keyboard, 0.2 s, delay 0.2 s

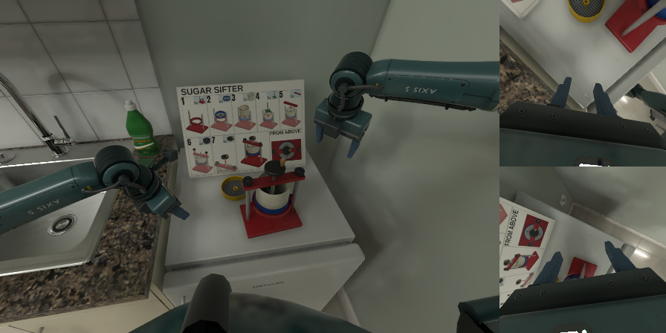R 225 343 451, 19 95 24, 73 3 -69, 80. L -184 455 327, 25 94 24, 70 0 -72, 42. Base. Head -8 43. Camera 1429, 0 68 73, 100 0 0

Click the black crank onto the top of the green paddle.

esc
